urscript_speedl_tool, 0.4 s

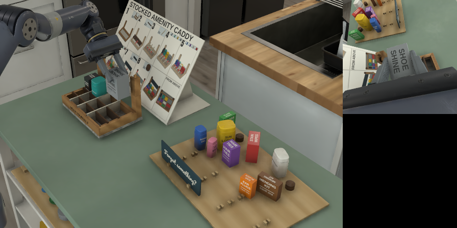R -168 787 1297, 47 65 -60, -79 0 -62, 45. Base. Camera 963, 0 59 81, 100 0 0

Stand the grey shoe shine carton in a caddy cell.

speedl(in_tool([-0.116, 0.001, 0.098, 0.00, 0.00, 0.00]), a=5)
rq_move(156)
set_base([0.000, 0.000, 0.000])
